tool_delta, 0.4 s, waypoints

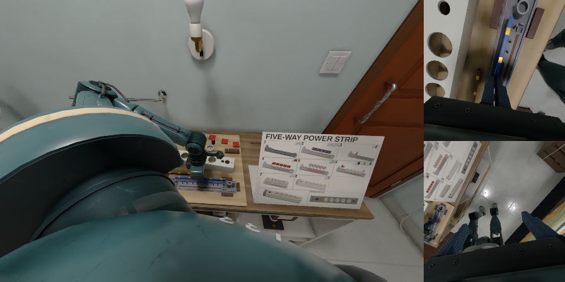R 381 164 4, 0 100 0, 68 0 -73, 110. L -52 542 327, 0 100 0, -6 0 -100, 5. Base. Head 47 45. Camera 601, 0 70 71, 100 0 0

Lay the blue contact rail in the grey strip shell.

R500500500 L500501506500500500496 B500500500
